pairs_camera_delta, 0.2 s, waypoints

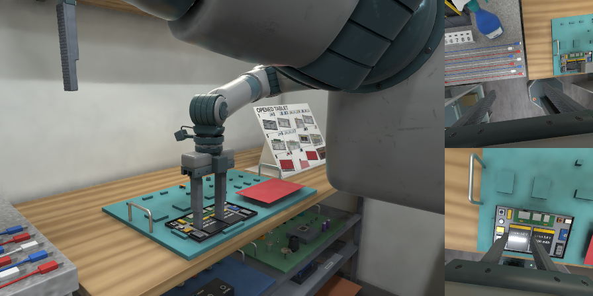R -32 169 735, -1 98 19, 68 -14 72, 60. L -270 -86 402, 0 98 20, 66 -15 74, 128. Base. Camera 345, 0 -98 -20

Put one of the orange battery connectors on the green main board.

R: position x=-6 y=-14 z=+15 rotation rx=+0.0 ry=+0.0 rz=+0.1 | L: position x=+0 y=+0 z=+0 rotation rx=+0.0 ry=+0.0 rz=+0.1 | base forward=+0 left=+0 turn_left=+0.0
